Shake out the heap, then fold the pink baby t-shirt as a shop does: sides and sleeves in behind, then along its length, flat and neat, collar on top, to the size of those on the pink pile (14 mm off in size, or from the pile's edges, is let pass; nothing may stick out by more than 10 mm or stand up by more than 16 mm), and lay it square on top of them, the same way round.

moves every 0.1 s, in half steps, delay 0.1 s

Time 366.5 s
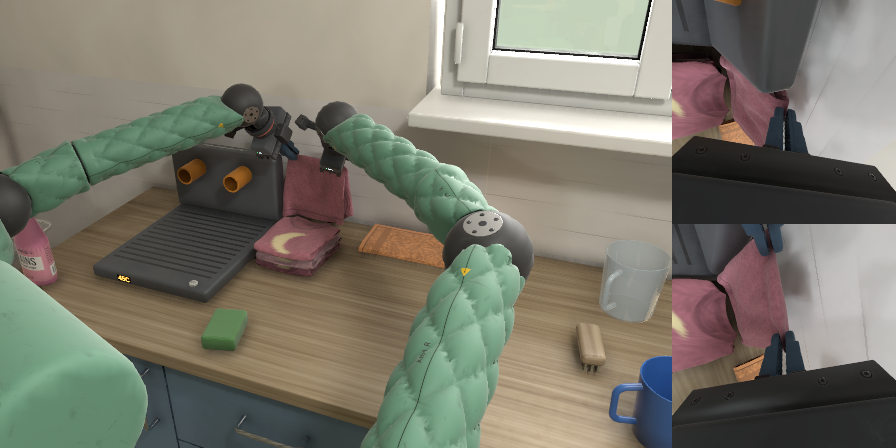C528 R498641585498571571530433568007e547607428 L473638597543573553530433568005e349616490

R499516484504500499500e497514506 L499518484
R498512477 L495516477504500499500e497512503
R491510470501500499500 L488510470
R487504466 L487504466
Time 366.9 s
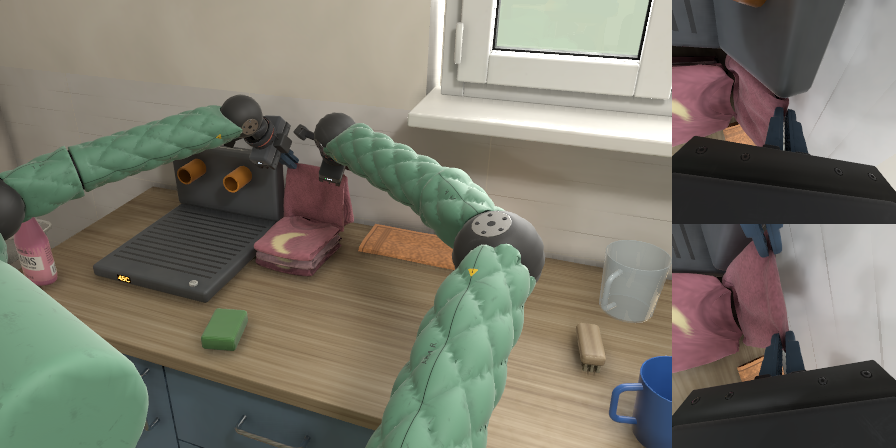C528 R497645582499569572530432567007e550606426 L472643594543572555530431566005e346617490

R486504464503500500500 L486502461501500499500
R489504464503500500500 L485504463
R487506468501500499500 L487508466501500499500
R488508470501500499500 L488510470503500500500
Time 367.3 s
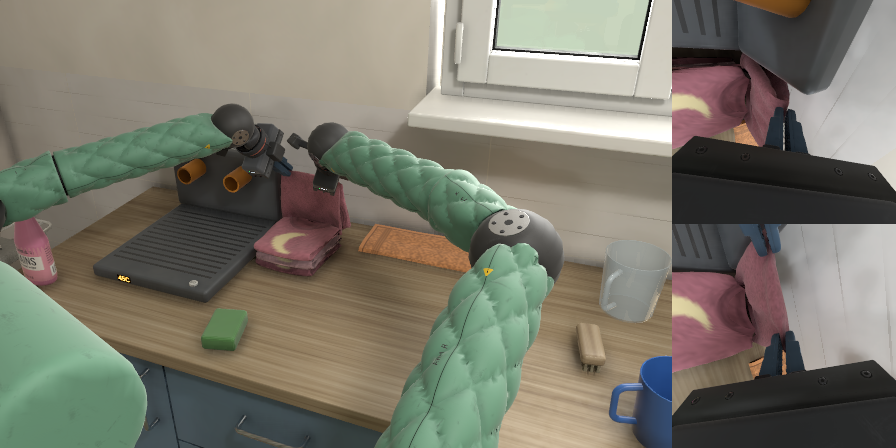C528 R494646575499568573529430565007e554604422 L469644586544571555529430566005e339618488

R488512470503500500500 L490514468503502500500
R490514468504500499500 L489514467
R487516468 L487516468503500497495
R488514470501500499500 L488514470e486512497
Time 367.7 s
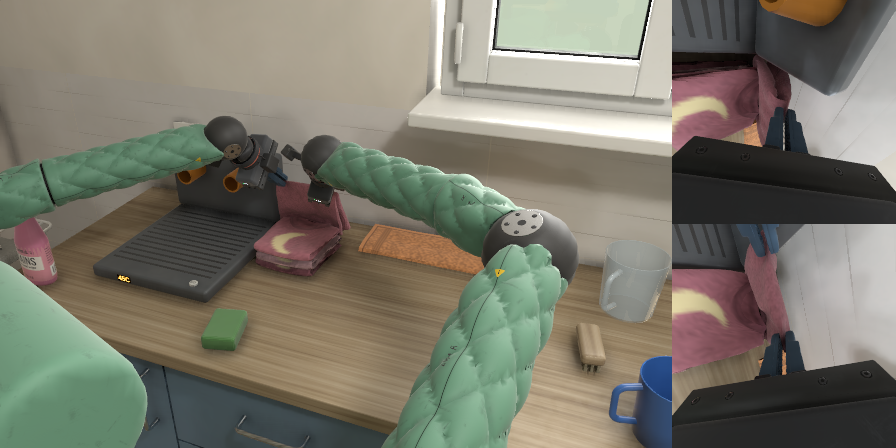C528 R491650569500567575529429564007e558603420 L466648580545569556529429564005e333620486

R490516471501500499500 L487518468501500499500
R490516471 L490516468503500500500
R490516471503500500500 L490518471503500500500
R488518473504500499500 L488518473503500500500
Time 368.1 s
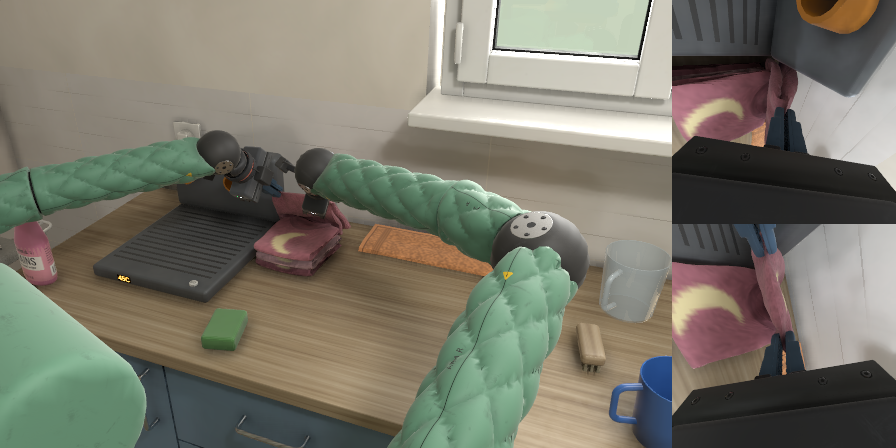C528 R489654564500566575528428563007e560603418 L464652574545568558528427563003e327621484

R490518474 L490518471503500497500
R491518476501500499500 L490518474
R494512479 L492516480501500499500
R496508484503500500500 L498508486
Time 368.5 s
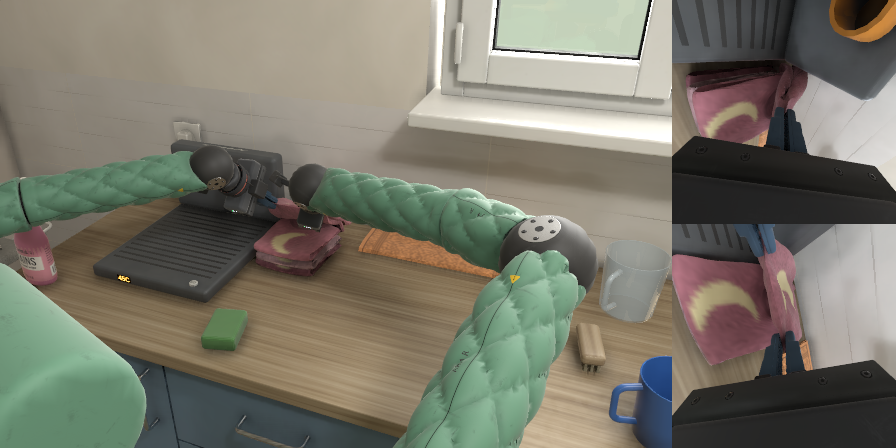C528 R487658559501564577527426562007e563604417 L461657569546566559527426562003e322624482

L499502490
hold
hold
hold
hold
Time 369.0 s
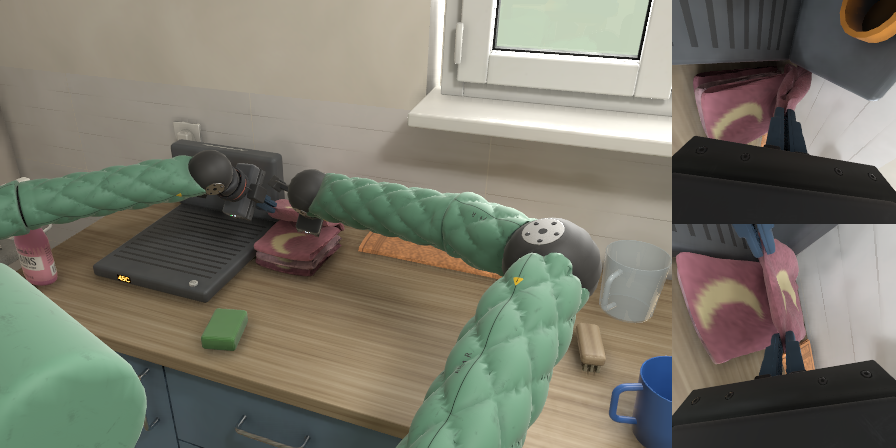C528 R486659558501564577527426561007e564604416 L461658568546566559527426561003e321625482

R500496497
hold
L500494497
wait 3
R499500493 L502500493
R498504489e491510511 L498504489
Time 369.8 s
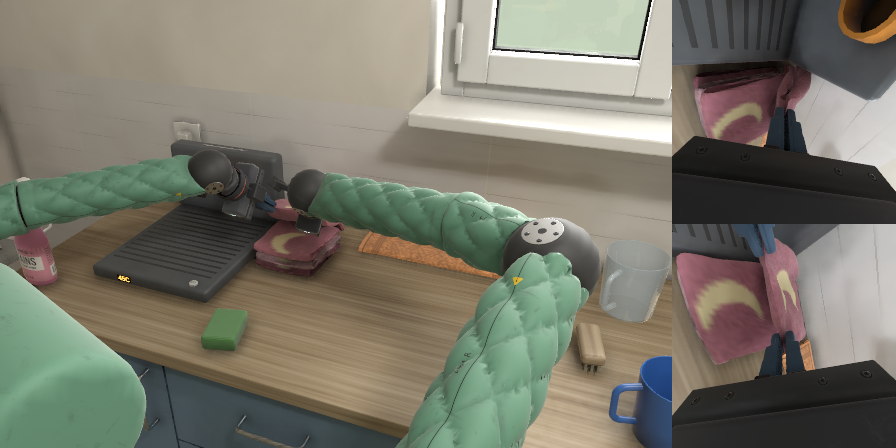C528 R486659558501564577527426561007e564604417 L461658568546566559527426561003e320625482

R496508484e494510508 L496510484503500500500
R494510481501500499500e495512507 L494512481
R494514479 L494514479
R495514480501500499500 L494514479501500499500e497508500
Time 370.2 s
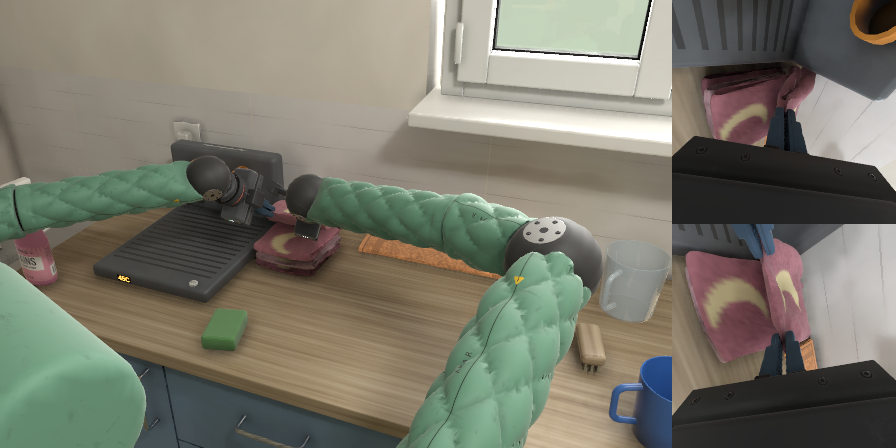C528 R485661556501563577527425561007e564604416 L460660566546565560527425561003e319626481

R495512480 L495514480
R494512479 L494514479
R494512479 L492514480
R492512477 L492514480
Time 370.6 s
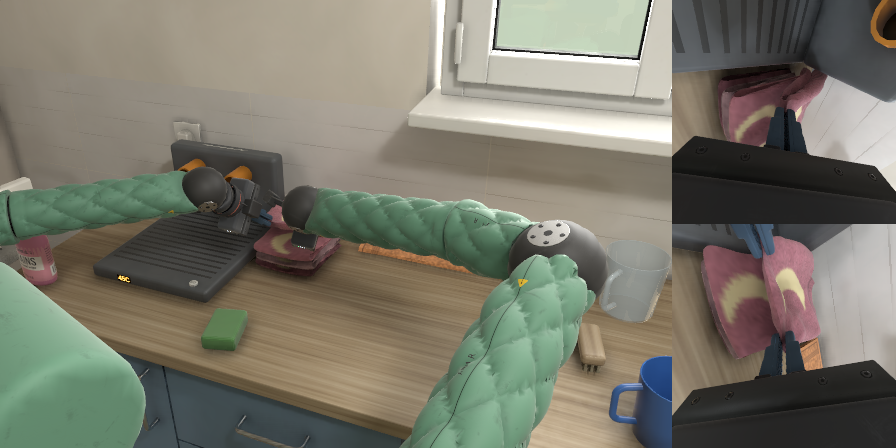C528 R484664552502563578527425560007e566605415 L458664562546565561527425560003e316627480

R494510479 L494514479
R492510480 L494512479
R494508484 L495508483
R495504486 L495504486
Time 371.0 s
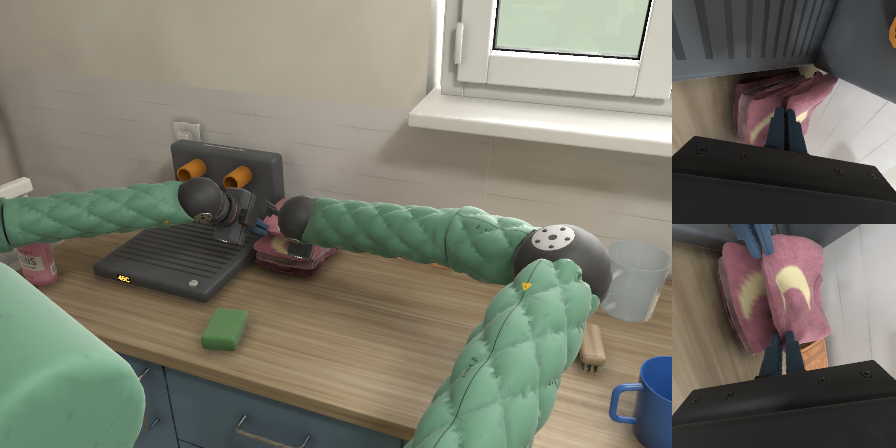C528 R482668548502563578527425560007e567606415 L456667558546565561527425560003e313629478

hold
R500498494 L499498496
hold
hold
R499498496 L500498494
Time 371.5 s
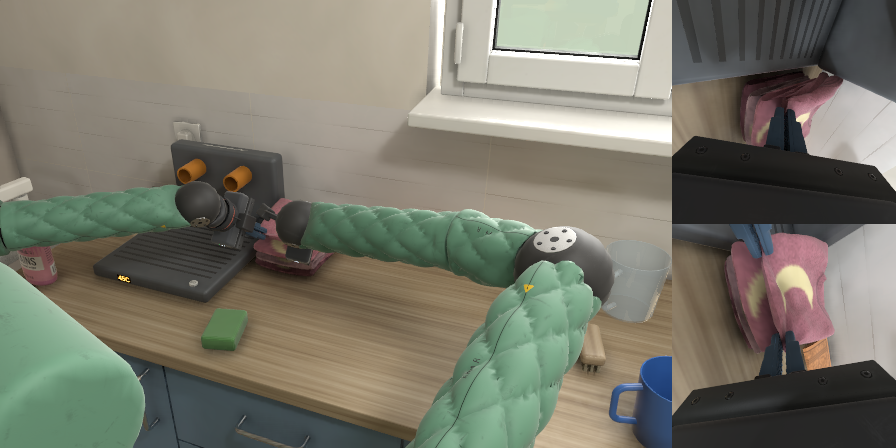C528 R481669546502563578527425560007e567606415 L456668557546565560527425560003e312630478

R498500491 L498500491
R495502486 L496500487
R494502484 L495502486
R494502484 L495504483
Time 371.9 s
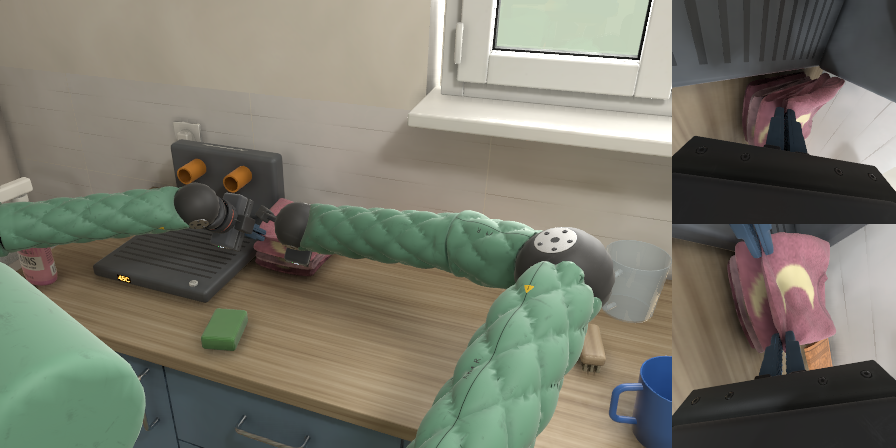C528 R481669545502563578527425560007e568607415 L455669556546565561527425560003e311630477

R494504484 L495504483e500500500
R495504486e493508507 L496502487e500500503
R496502490 L498500491
R497500494 L499498493
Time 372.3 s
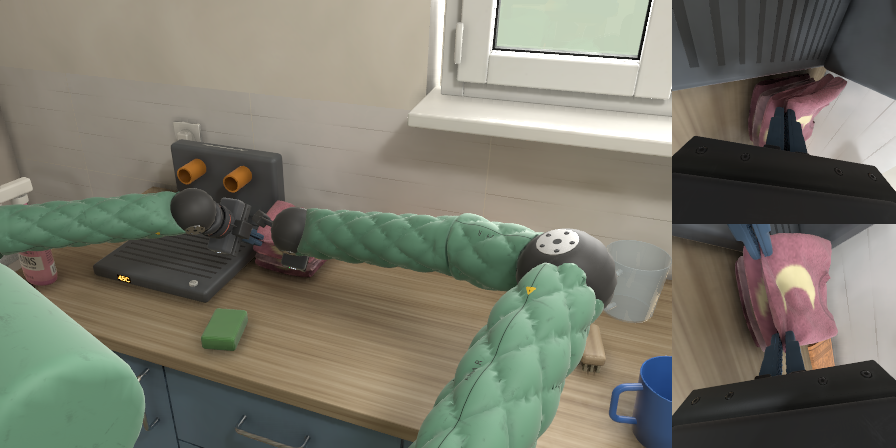C528 R480670543502563578527424560007e568607414 L454670553546565561527425560003e310630476

hold
L500496497
hold
hold
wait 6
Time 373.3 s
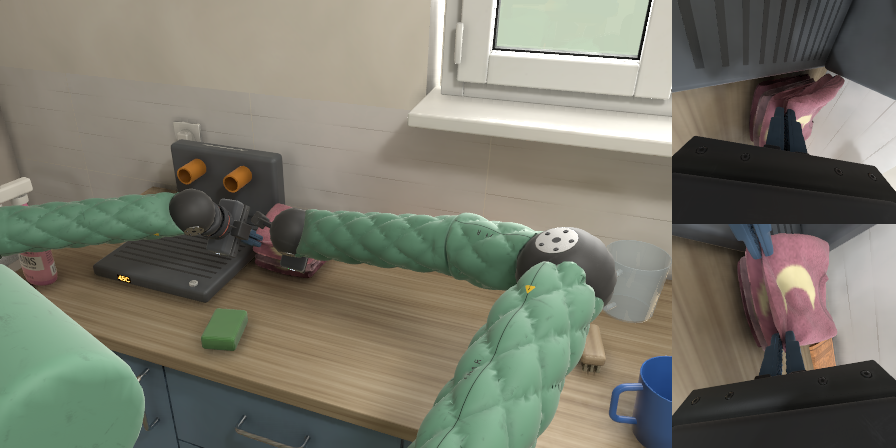C528 R479671542502563578527425560007e568606414 L454671552546565561527425560003e309630476

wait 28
L502496496500500500510
R502496496501500501503 L502496496500500500507
L500494497
R500494494500500500508 L500494497501500501505
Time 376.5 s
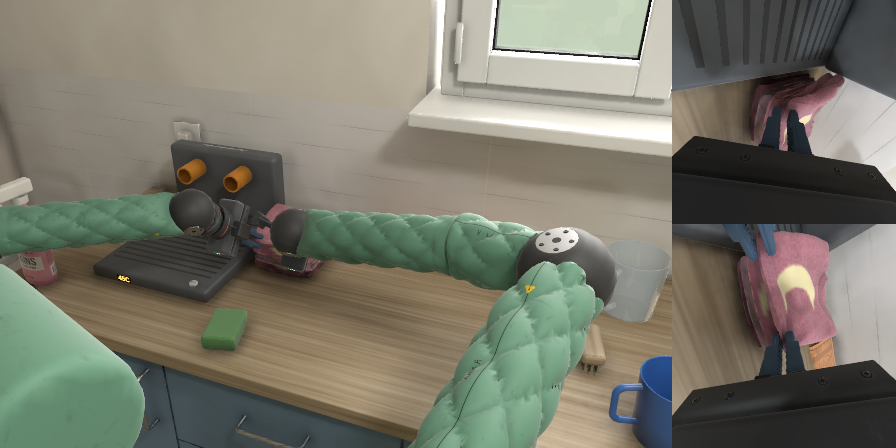C528 R479671542502563578527425560007e568607414 L454671552546565560527425560010e309630476

R499494496 L502492496
L502494496
hold
L500496497
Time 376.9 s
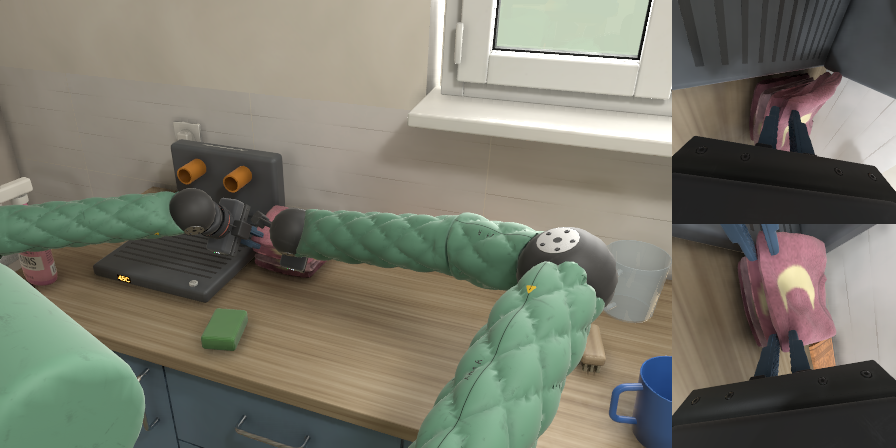C528 R479670542502563578527425560015e568606414 L454670552546565561527425560015e309630476

hold
hold
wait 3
R495494486 L495494486
R490490474499500501500 L490490474497500500500
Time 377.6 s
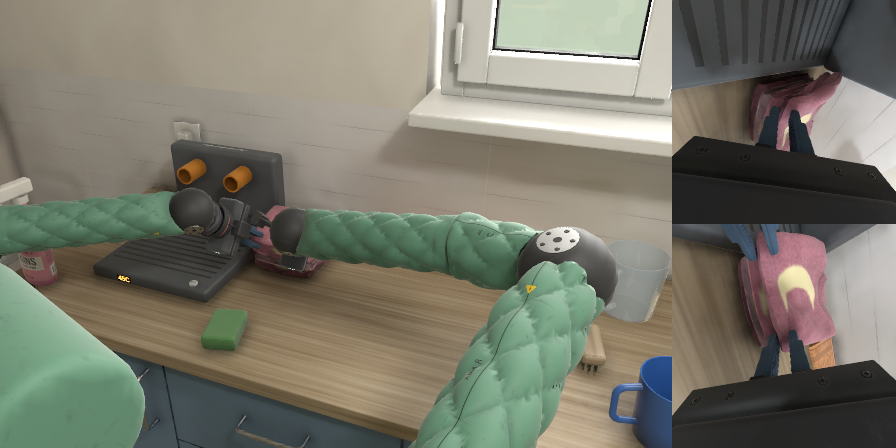C528 R479670542502563578527425560015e568606414 L453670552546565561527425560015e309630476

R488480470494500503500 L488482470493500501500
R491472473490500504500 L491472473490502504500
R496464481487500507500 L495462483487502507500
R502456490483500508500e490480501 L497454494484500509500e524470508
